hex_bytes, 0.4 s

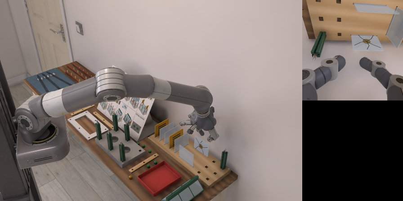R 233 1001 1159, 18 95 26, -66 -9 75, 25, tips 0 -25 176, 30 124 157, 0 23 178, -30 124 157. Camera 2026, -1 57 82, 100 2 0

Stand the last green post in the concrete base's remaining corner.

65D44689E800800800D70800800800800800800800800800800800800
